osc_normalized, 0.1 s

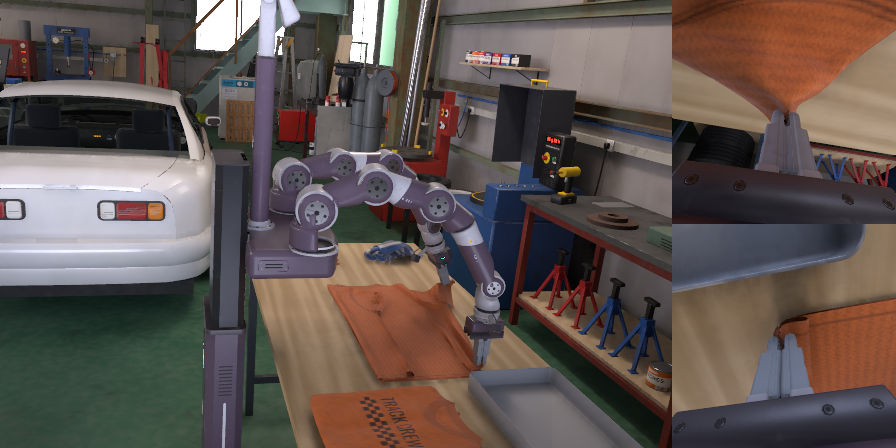R 530 -277 864, 1 1 -100, -100 0 -1, 5. L 641 237 895, 38 0 -93, -1 100 0, 4. Base. Camera -268 -1684 1654, 24 93 -27, 97 -23 7

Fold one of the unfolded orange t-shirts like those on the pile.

[-0.008, 0.000, 0.006, 0.000, 0.000, 0.000, 1.00, -0.028, 0.001, 0.006, 0.000, 0.000, 0.000, 0.98, 0.000, 0.000, 0.000]
